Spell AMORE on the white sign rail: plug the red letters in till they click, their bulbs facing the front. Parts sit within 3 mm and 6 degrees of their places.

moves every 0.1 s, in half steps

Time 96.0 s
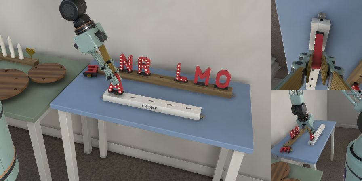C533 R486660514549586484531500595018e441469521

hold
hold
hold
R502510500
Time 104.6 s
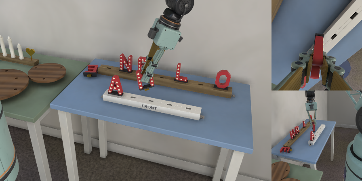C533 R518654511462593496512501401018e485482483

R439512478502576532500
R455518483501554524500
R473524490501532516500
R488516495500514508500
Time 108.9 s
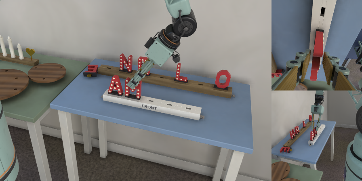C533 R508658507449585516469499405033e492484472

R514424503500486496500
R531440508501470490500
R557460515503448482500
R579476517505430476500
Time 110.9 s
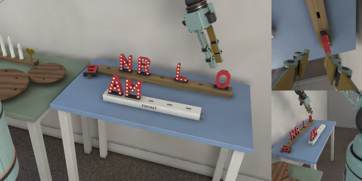C533 R600642528544588479560489580042e486493498

R571532516478442493500
R551546511484458493500
R529560508490476495500
R512566503
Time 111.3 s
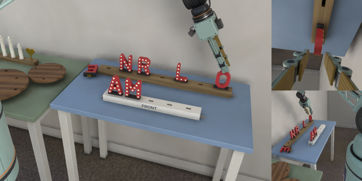C533 R611650531550585483531501595042e491502499

R504560500
R500546498502498498500
R500524500
hold
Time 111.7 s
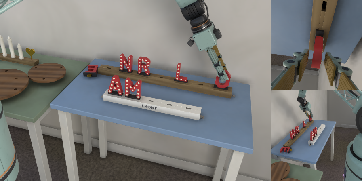C533 R612660531552584483530500595042e494508501

hold
hold
R500502500500500500460
R500502500500500500460
R500500500500500500460
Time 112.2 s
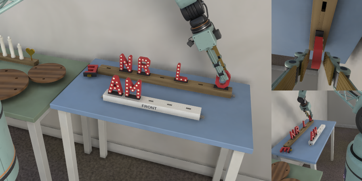C533 R612660531552584484530500595031e494508501

R500500500500500500469
hold
hold
hold
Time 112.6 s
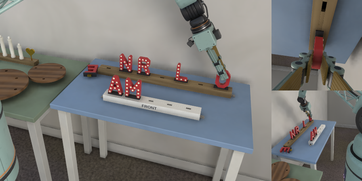C533 R612660531552584484530500595018e494508501

hold
hold
hold
R500482500
R500464498
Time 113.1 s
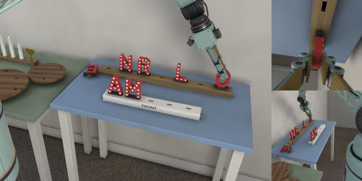C533 R611659531552584484530500595018e494507500

R494452496504508500500
R482458493508520500500
R459472484516540499500
R439484478524562499500
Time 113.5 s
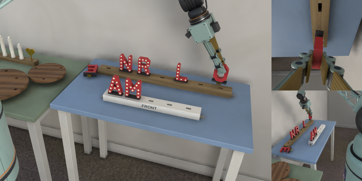C533 R606650528550585482549490586018e490500499

R422490472528578502500
R414498469528588504500
R410500467527592508500
R410502467525594511500
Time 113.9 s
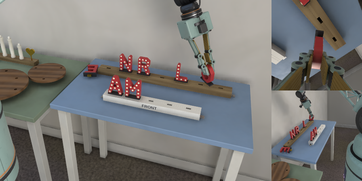C533 R587650522534590474590476536018e486493498

R408502467521596513500
R408502467519596513500
R410504469517596517500
R412502469515596519500
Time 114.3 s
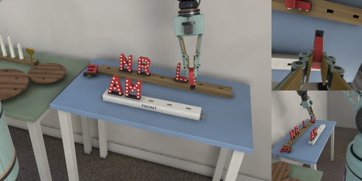C533 R570650516512595472595480474018e485490495

R412502469513596523500
R410500469512594525500
R414500471508594528500
R414500471506594530500
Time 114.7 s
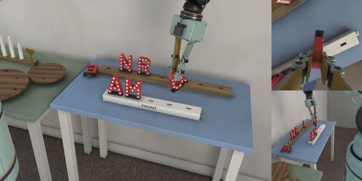C533 R550650508479596484550497413018e489488486

R414502471504594534500
R416502471504592536500
R424506474502584536500
R435512478502572534500
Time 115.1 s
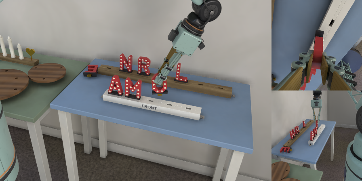C533 R532651503455589507488502401018e495488472

R453520485502550526500
R473522490501530516500
R488516497500514508500
hold
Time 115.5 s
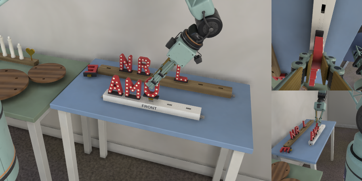C533 R527655501448584517469500405018e500492465

hold
hold
R502502500498500500500
R502506500
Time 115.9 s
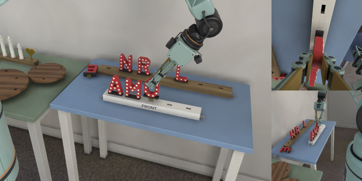C533 R527655501448584517469500405018e500492465

R502514500
R502518500
R500518500
R500514500
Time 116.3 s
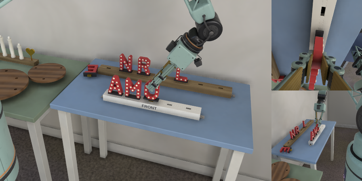C533 R528658501448584516469499405018e501495466

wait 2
R500500500
hold
R500502500
R500510500
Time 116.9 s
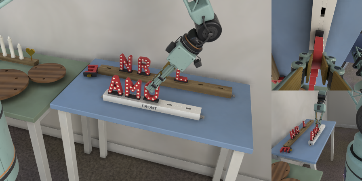C533 R528659501448584516469500405018e502495466

R498518500
R496522500
R494528502
R494530500500500500500
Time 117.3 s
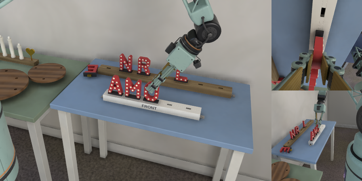C533 R527660501449584516469499405018e502496466

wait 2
R498518500
R500508500
R502502498
R502498498
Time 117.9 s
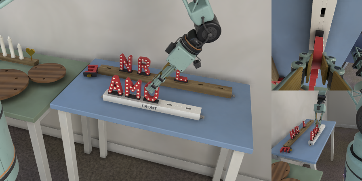C533 R527660501448584516469499405018e502496466

R504496498
hold
hold
R504496498500500500516
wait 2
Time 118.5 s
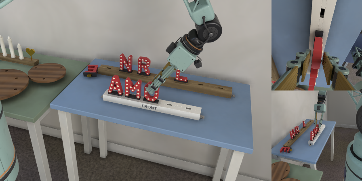C533 R528660500449584516469499405032e502495466

hold
hold
hold
R498484500
R498464502500500500506
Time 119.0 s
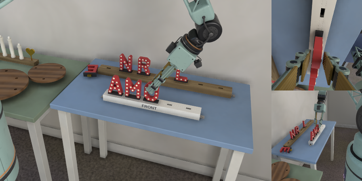C533 R528659501448584516469499405034e501495466

R500436504
R501422510500500496509
R500424532495500484500
R497438558490500471500
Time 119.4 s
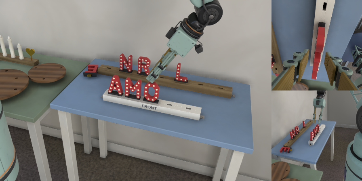C533 R528644503453587516468500405043e493482466

R497462582486498459500
R497480592483498451500
R498492596481500449500
R498498594483500449500
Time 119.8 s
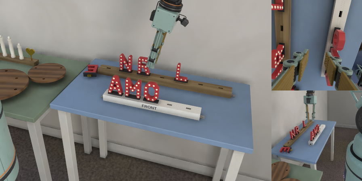C533 R527639519479598506469499405043e472467481

R499498586485498453500
R499500578488498459500
R498500568490500463500
R498502560492500466500
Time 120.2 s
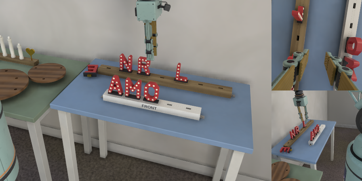C533 R527638538513599494469499405043e458463496

R497504558492500468500
R497510556490500469500
R495518558490498469500
R491526557490498469500
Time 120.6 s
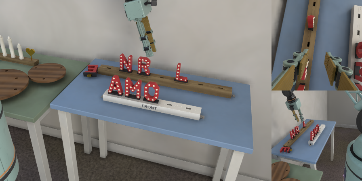C533 R526640551534593488469499405043e449466510

R489536551492500472500
R486550541495500480500
R485560525497500486500
R483566513
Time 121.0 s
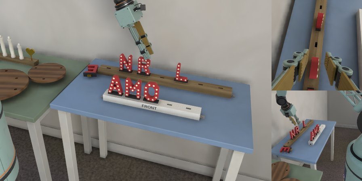C533 R524648559546587484468499405043e446475524

R480562507500498498500
R486548503
R490532503
R494516502
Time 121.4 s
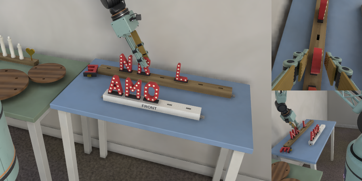C533 R520660560548586484469500405043e447483530

hold
hold
hold
R500500500500500500460
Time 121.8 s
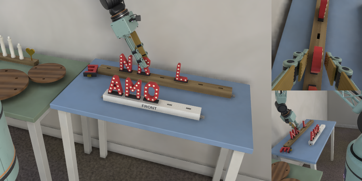C533 R520661560548586484469500405043e447483530

R500500500500500500460
R500500500500500500460
R500500500500500500460
hold
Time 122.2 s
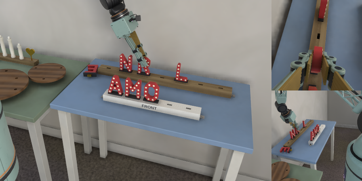C533 R520661561548586484469500405020e447483530

hold
hold
hold
hold
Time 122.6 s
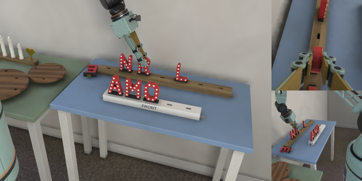C533 R520661561548586484469500405018e447483530

hold
R500482500
R502464498
R507456488
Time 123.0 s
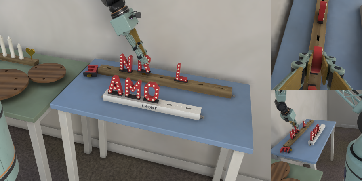C533 R520656560548586484469500405018e446480529

R517462475
R531472448
R545480421
R555492405
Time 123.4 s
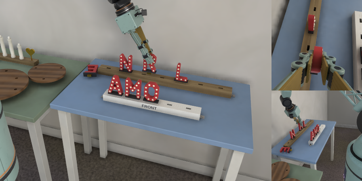C533 R526651550548586484469500405018e449474520

R556498403
R556500403
R556498403
R556500401
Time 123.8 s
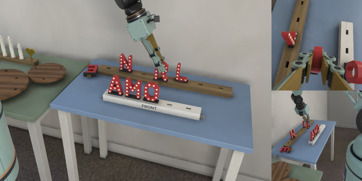C533 R540650526548587485469500405018e459471507

R552500401
R542500399
R528500402
R509504411
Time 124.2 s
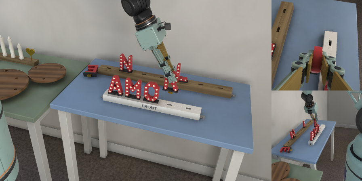C533 R548651505548587485470501405018e468469493

R491510422
R487518445
R492526468
R497520488
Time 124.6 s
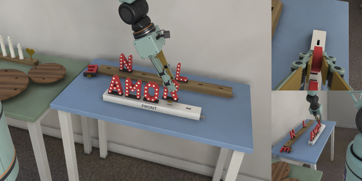C533 R546655495548586485469500405018e471470487

hold
hold
hold
R500506500
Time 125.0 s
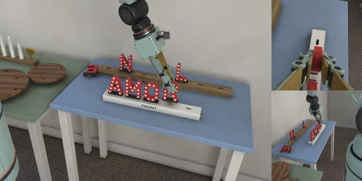C533 R546655495548586484469500405018e472471488

R500510500498500500500
R500516502
R500518502
R500518500
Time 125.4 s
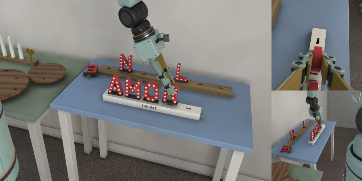C533 R546658495548586484469499405018e474473490

R500516498
hold
R500502500
hold
hold
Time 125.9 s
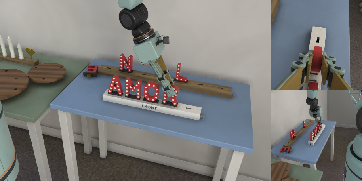C533 R546660495548586484469499405018e475475490

R502510500
R504518500
R504524498
R508530498500500502500
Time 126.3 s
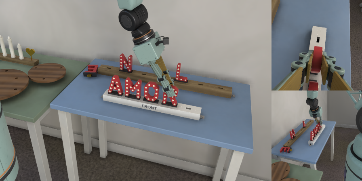C533 R546661495548586484469499405018e475475490

R508532498
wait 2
R504520500
R502508500
R500502500500500500500
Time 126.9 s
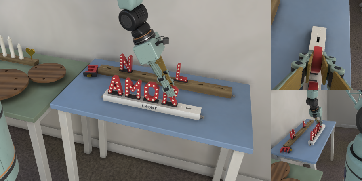C533 R546661495548586484469499405018e475475490

R500498500
R500496500
hold
hold
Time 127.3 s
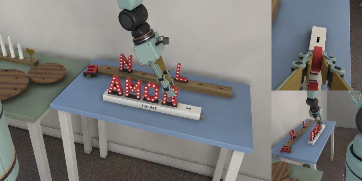C533 R546661495548586484469499405018e475475490

R500496500500500500515
hold
hold
hold
hold
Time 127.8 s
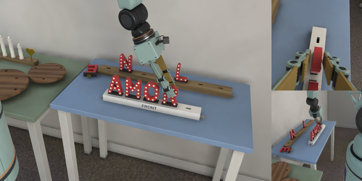C533 R546660495548586484469500405033e475475490

hold
hold
hold
R490486503
R480468505500500500507
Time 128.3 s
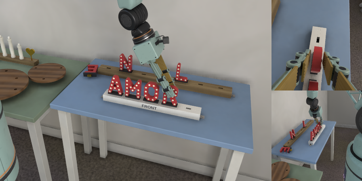C533 R545659495548586484469499405033e474474490

R467444510
R457430517498500502513
R443428525498496506500
R432442534497490512505
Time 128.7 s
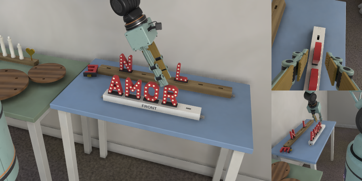C533 R538647498548586484470499405046e461462489

R424466544497480518500
R423488555497472522504
R423504557499466524500
R425514558501462524500
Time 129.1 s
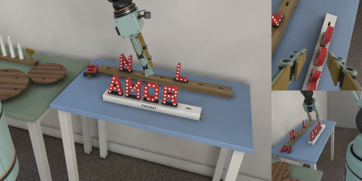C533 R522641508540591489486495401056e451455489

R423516559503456522505
R421520559505448520500
R419520561507442518505
R416522563507438516500
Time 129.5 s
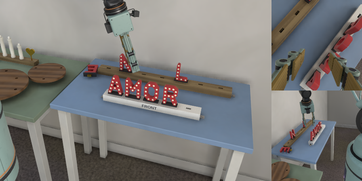C533 R506644521529596502521495402064e447453491

R414524563509436514504
R412526563511436511500
R415526559511440509505
R427522550512448507500
